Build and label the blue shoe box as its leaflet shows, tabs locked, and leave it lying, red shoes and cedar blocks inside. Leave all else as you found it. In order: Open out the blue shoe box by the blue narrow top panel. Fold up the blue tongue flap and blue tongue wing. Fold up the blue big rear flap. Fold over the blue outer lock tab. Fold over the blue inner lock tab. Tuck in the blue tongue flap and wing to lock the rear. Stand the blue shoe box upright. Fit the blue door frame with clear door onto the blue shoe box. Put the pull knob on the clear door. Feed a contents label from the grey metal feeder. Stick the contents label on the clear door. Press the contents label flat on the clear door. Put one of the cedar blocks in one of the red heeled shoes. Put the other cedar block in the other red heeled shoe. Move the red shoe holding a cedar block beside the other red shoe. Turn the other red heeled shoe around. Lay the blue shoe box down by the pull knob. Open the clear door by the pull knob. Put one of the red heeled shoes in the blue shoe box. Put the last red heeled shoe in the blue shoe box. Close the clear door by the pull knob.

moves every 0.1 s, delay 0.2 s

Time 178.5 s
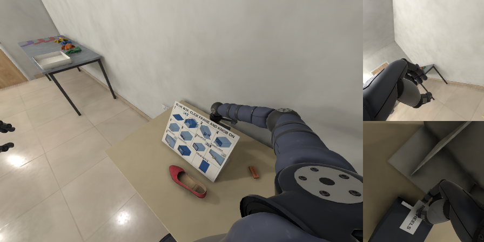C545 R554671390533584543449555433000t515536625i516558626m506544574r491540566l479539560e585581329 L374578311486576563516565425030t515475625i521430625m504431625r488430621l472428609e369551184 E473545

Rt500502499
Rt500507497i501493497m500500499r500500499l500500499
Rt501510496i501492496m500500497r500500497l500500497
Rt501514496i501492497
Rt501513496i501493498m500500497r500500497l501500497
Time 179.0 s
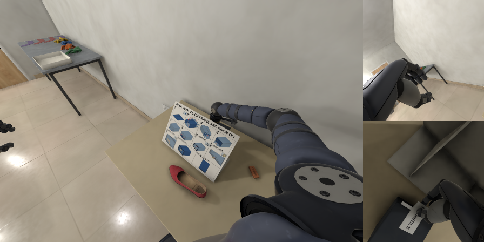C545 R554670390534584543449555434000t515537624i517551625m506544574r491540566l479539559e585581330 L374578311486576563516565425030t515475625i521430625m504431625r488430621l472428609e369551184 E473545

Rt501514496i501492497m500500497r499500497
Rt502515495i502490496m500500497l500500498
Rt502516495i502489496m500500497r500500497l500500498
Rt502515495m500500497l500501498
R500501499m500500497r500501497l501501498
